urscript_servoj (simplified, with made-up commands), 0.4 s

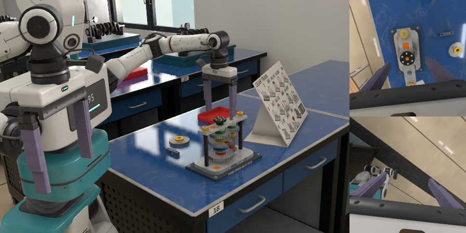R joints -4 121 34 101 -52 109 -152, 333 -384 398, 0 0 -100, 0 -100 0, 128. L joints 135 76 -125 99 -79 97 -96, 409 450 221, 0 0 -100, -89 45 0, 104. Torso joints 356. Base. Camera 769 -944 731, -34 88 -34, 94 34 -6
right: servoj([-0.0615, 2.1133, 0.5874, 1.7581, -0.9055, 1.8955, -2.6565])
right: rq_move(0)
left: servoj([2.3529, 1.3204, -2.1778, 1.7297, -1.3733, 1.6961, -1.6754])
left: rq_move(47)
set_torso([0.356])
set_base([0.000, 0.000, 0.0000])

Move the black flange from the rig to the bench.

left: servoj([2.3030, 1.3326, -2.1892, 1.7648, -1.3931, 1.6411, -1.6527])
left: rq_move(132)
